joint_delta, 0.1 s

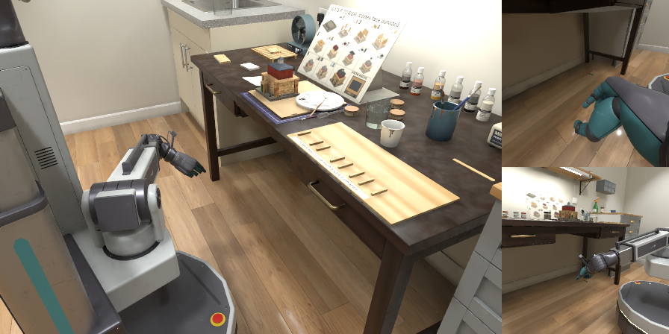R joints -58 77 72 -52 -88 160, 493 369 428, 63 11 -77, 17 -99 0, 13, tips 15 25 122, 15 70 123, 6 36 87, -9 32 78, -18 32 70. Torso joints 199. Base. Camera -150 -777 1267, 53 65 -54, 77 -64 -2

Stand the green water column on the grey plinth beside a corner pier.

R500503499500498498499t500500500i500501500m500500500r500500499l501500501 T474 B500500500
